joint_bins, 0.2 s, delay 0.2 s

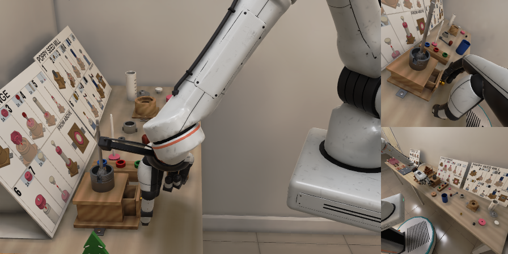R joints -53 28 112 -62 71 132, 468 297 57, 16 6 -99, 39 -92 0, 78, tips 21 17 177, 33 116 178, 9 116 178, -14 57 93, -30 55 85. Torso joints 521. Base. Camera 105 914 606, 35 -82 -45, -91 -40 2

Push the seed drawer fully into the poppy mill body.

129 130 124 128 129 126 146 128 128 128 128 128 128 128 128 128 128 128 128 128 128 128 128 128 128 128
